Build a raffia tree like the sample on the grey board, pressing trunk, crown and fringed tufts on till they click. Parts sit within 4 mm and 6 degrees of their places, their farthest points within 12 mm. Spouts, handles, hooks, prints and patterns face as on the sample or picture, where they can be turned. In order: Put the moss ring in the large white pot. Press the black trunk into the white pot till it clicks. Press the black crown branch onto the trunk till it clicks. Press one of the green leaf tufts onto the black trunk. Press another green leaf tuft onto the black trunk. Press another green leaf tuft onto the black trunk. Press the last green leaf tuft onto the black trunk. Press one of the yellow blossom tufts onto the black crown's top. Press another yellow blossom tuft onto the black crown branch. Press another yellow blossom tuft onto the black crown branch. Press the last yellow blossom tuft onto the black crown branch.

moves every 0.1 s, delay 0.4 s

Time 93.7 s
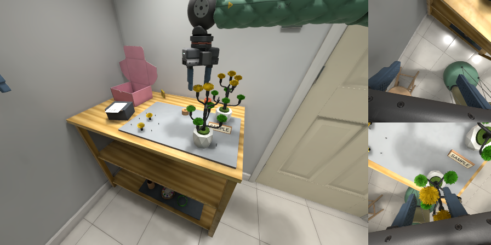C535 R512540363500600500594500534052e632485321 L343537343500600500600500499110e313510224 E501535

R459505508501518500500e457486515
R456510508500518500500e453490518
R454514509500518501500e450493519
R454517509501518501500
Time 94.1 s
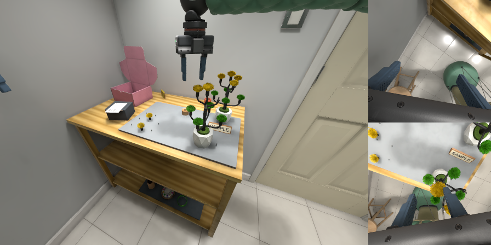C535 R505533364500600499598500518052e624480322 L343537344500600500600500499110e313510224 E501535

R454518509501517500500
R455521509500517500500
R457524508500518501500
R461527507501518501500
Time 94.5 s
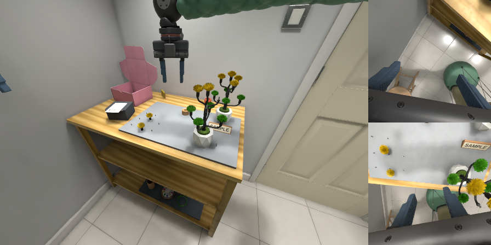C535 R486537368500600499600500491052e606474327 L343537344500600500600500499110e313510224 E501535

R464529507501518501500e453504512
R468532506501517500500
R472535505501518500500
R478539504500518501500
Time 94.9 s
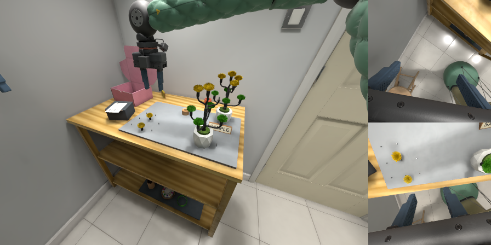C535 R466547372500600499594499465052e586473333 L344537343500600500600500499110e313510224 E501535

R482542503500518501500
R487544502500517500500
R491543501501516500500
R496534500501512500500
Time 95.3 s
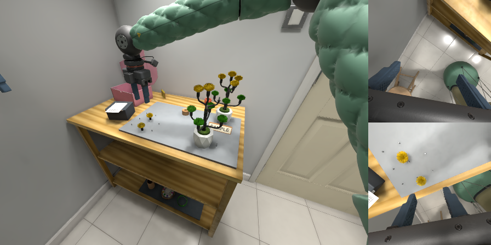C535 R452561375501600500581500442052e569474337 L344537343500600500600500499110e314510224 E501535

R499522499501508501500
R501510499500504501500
R502502499500501500500
hold
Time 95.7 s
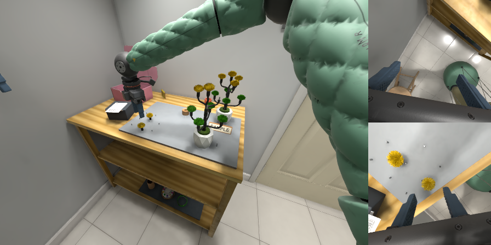C535 R445581377501600500563500423052e558479340 L344537343500600500600500499110e314510224 E501535

R500498499
hold
hold
R501505500
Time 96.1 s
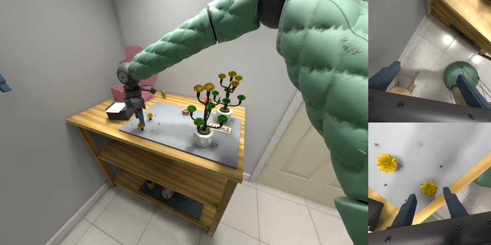C535 R445587377500600500557500418052e556481341 L344537343500600500600500499110e314510224 E501535

R501512500500500501500
R500516500
R500516500
R501514499
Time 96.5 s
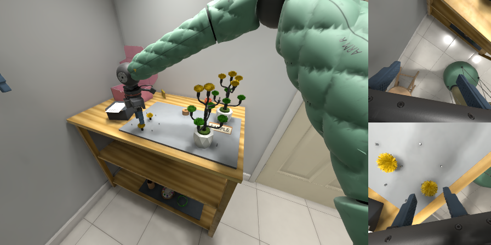C535 R445587377500600500558500418052e556481341 L344537343500600500600500499110e314510224 E501535

R501511499
R501506499
R501501499
hold
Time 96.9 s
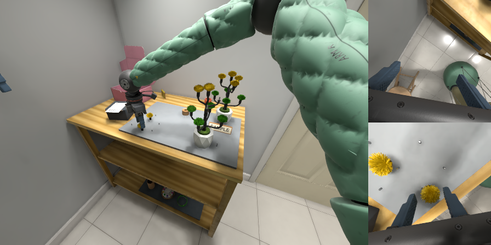C535 R444595377500600500558500418052e555484343 L344537343500600500600500499110e314510224 E501535

R501498499500500500468
hold
hold
hold
hold
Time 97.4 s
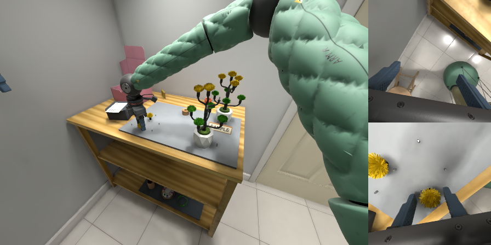C535 R445597377500600500558500418052e554485344 L344537343500600500600500499110e314510224 E501535

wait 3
R502490499
R505481497500499500500
R515472491500496500500
R527467486500493500500
